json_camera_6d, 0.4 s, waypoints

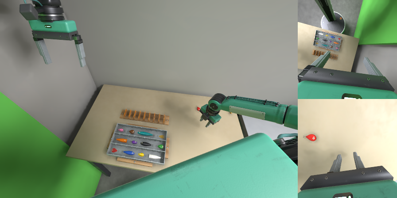R 353 148 850, 0 64 77, 49 67 -56, 39. L -282 -127 452, -5 82 57, -100 -9 4, 110. Base. Head -19 50. Camera 1648, 0 -63 -77
{"right": {"position": [0.353, 0.148, 0.850], "rotation": [0.872, -0.376, 0.314, 0.490, 0.671, -0.557], "gripper": 0.039}, "left": {"position": [-0.282, -0.127, 0.452], "rotation": [-0.080, 0.563, -0.823, -0.996, -0.086, 0.038], "gripper": 0.110}, "base": [0.000, 0.000, 0.000], "head": [-0.330, 0.880]}

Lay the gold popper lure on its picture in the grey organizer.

{"right": {"position": [0.487, 0.098, 0.893], "rotation": [0.674, -0.573, 0.467, 0.739, 0.519, -0.430], "gripper": 0.039}, "left": {"position": [-0.282, -0.127, 0.452], "rotation": [-0.080, 0.563, -0.822, -0.996, -0.086, 0.038], "gripper": 0.110}, "base": [0.000, 0.000, 0.000], "head": [-0.331, 0.880]}
